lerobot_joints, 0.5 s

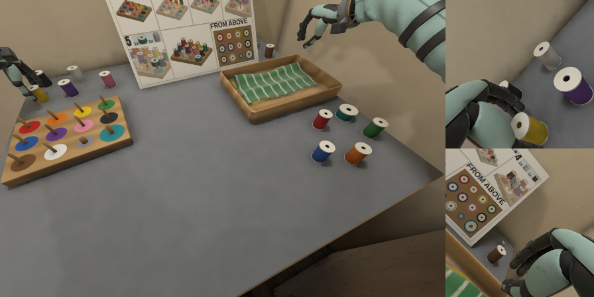R joints 110 56 -61 48 106 -52 5, 850 -234 108, 34 14 -93, 85 38 37, 14, tips 13 26 104, 17 53 105, 4 53 105. L joints 107 86 -80 65 102 -69 51, 715 517 34, 0 1 -100, -92 -40 0, 51, tips 13 -7 104, 18 -71 105, 3 -71 105. Torso joints 53. Base. Head 0 28. Camera 305 1 314, 60 0 -80, 0 -100 0
{"right_j1.pos": 109.7, "right_j2.pos": 55.6, "right_j3.pos": -60.6, "right_j4.pos": 48.5, "right_j5.pos": 105.9, "right_j6.pos": -52.0, "right_j7.pos": 4.7, "right_grip.pos": 18, "right_thumb_x.pos": 12.8, "right_thumb_y.pos": 25.8, "right_thumb_z.pos": 104.2, "right_index_x.pos": 17.3, "right_index_y.pos": 52.9, "right_index_z.pos": 105.1, "right_middle_x.pos": 3.8, "right_middle_y.pos": 52.7, "right_middle_z.pos": 105.0, "left_j1.pos": 107.3, "left_j2.pos": 85.9, "left_j3.pos": -80.2, "left_j4.pos": 64.9, "left_j5.pos": 101.8, "left_j6.pos": -68.9, "left_j7.pos": 51.2, "left_grip.pos": 63, "left_thumb_x.pos": 12.6, "left_thumb_y.pos": -7.4, "left_thumb_z.pos": 104.4, "left_index_x.pos": 17.5, "left_index_y.pos": -70.6, "left_index_z.pos": 105.3, "left_middle_x.pos": 3.3, "left_middle_y.pos": -70.9, "left_middle_z.pos": 105.3, "t1.pos": 52.7, "forward.pos": 0.0, "left.pos": 0.0, "turn_left.pos": 0.0, "pan.pos": 0.0, "tilt.pos": 28.0}

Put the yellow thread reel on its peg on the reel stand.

{"right_j1.pos": 109.7, "right_j2.pos": 55.6, "right_j3.pos": -60.6, "right_j4.pos": 48.5, "right_j5.pos": 105.9, "right_j6.pos": -52.0, "right_j7.pos": 4.7, "right_grip.pos": 18, "right_thumb_x.pos": 12.8, "right_thumb_y.pos": 25.8, "right_thumb_z.pos": 104.0, "right_index_x.pos": 17.4, "right_index_y.pos": 52.7, "right_index_z.pos": 105.1, "right_middle_x.pos": 4.1, "right_middle_y.pos": 52.8, "right_middle_z.pos": 105.1, "left_j1.pos": 107.3, "left_j2.pos": 85.9, "left_j3.pos": -80.2, "left_j4.pos": 64.9, "left_j5.pos": 101.8, "left_j6.pos": -68.9, "left_j7.pos": 51.2, "left_grip.pos": 41, "left_thumb_x.pos": 12.7, "left_thumb_y.pos": -16.4, "left_thumb_z.pos": 104.5, "left_index_x.pos": 17.5, "left_index_y.pos": -61.0, "left_index_z.pos": 105.3, "left_middle_x.pos": 3.4, "left_middle_y.pos": -61.3, "left_middle_z.pos": 105.3, "t1.pos": 52.7, "forward.pos": 0.1, "left.pos": -0.1, "turn_left.pos": 0.0, "pan.pos": 0.0, "tilt.pos": 28.0}
